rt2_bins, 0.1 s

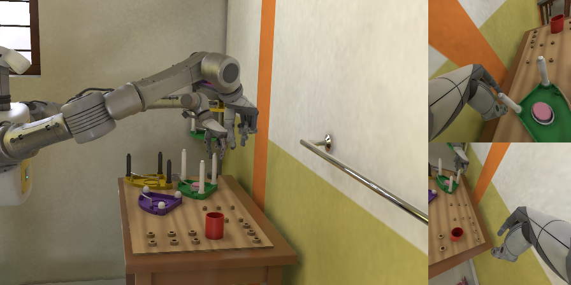R 729 -364 341, 0 0 -100, 77 64 0, 17, tips 15 27 134, 17 75 135, 7 47 80, -11 43 71. L 802 253 144, -1 -5 -100, -70 71 -3, 17, tips 15 -27 134, 17 -74 135, 7 -47 73, -11 -46 65. Base. Camera 364 -1765 663, 20 95 -22, 98 -20 3

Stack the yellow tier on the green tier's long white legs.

0 128 128 128 128 128 128 214 128 128 128 128 128 128 128 128 128 128 128 128 128 128 136 128 128 128 212 128 128 128 128 128 128 128 127 128 128 128 129 128 128 128
